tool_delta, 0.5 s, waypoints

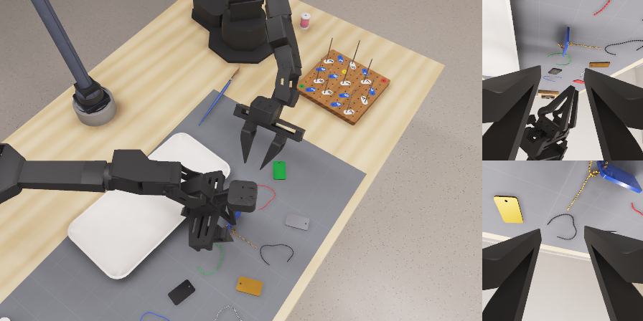R -9 792 342, 47 88 -7, 13 1 99, 35. L 37 774 492, -33 69 -64, 89 1 -46, 35. Camera 885, 1 84 54, 100 -1 0

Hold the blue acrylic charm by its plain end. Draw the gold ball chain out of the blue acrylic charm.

R512507540499498498501 L516510570507489512500
